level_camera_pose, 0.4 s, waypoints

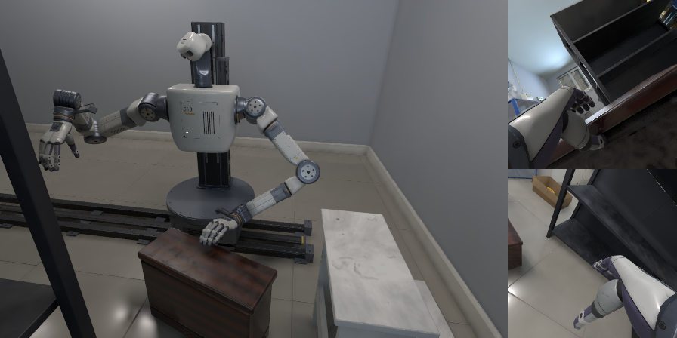R -664 399 911, 0 100 0, -6 0 -100, 96, tips 15 -12 123, 21 106 124, 4 106 125, -13 107 122, -28 104 102. L -155 670 793, -41 53 -74, 26 85 46, 60, tips 15 -9 124, 21 -84 125, 4 -84 125, -13 -84 122, -27 -87 109. Base. Camera 983, 1 42 91, 100 -2 0
R334600478500600500494500400096t500500500i500500500m500500500r500500500l500500500 L461668448459553426526585546060t500500500i500500500m500500500r500500500l500500500 B500500500

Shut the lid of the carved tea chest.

L461668449459552425526585546043t501492500r500499500
